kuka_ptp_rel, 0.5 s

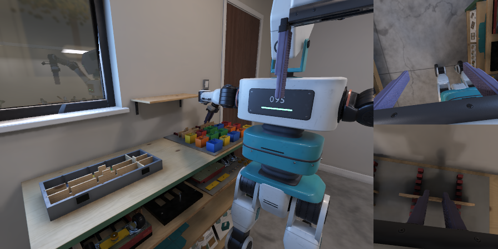R joints 100 117 83 52 -60 -80 -82, -398 -707 71, -1 -47 -88, -100 1 0, 31. L joints 152 23 -124 80 -36 100 -136, 414 150 413, 0 0 -100, 0 -100 0, 128. Torso joints 386. Base. Camera 793 185 443, -70 -67 -26, -69 73 -2

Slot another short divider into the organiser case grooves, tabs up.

R: PTP_REL {A1 -4.42, A2 -0.76, A3 -1.14, A4 1.23, A5 1.20, A6 -4.92, A7 2.09}
R: GRIP(19.8)
